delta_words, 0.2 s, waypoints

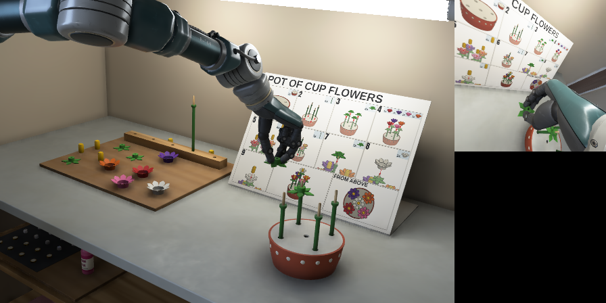R 115 386 1045, -1 100 0, 92 1 40, 7, tips 15 35 124, 24 55 125, 6 59 125, -10 43 56, -22 42 51. Base. Camera 543, 1 34 94, 100 -3 0

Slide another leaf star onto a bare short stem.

R right 30 up 16 near 44 ccw 4 close 7t502508498i499494498m500498499r500500500l501500500
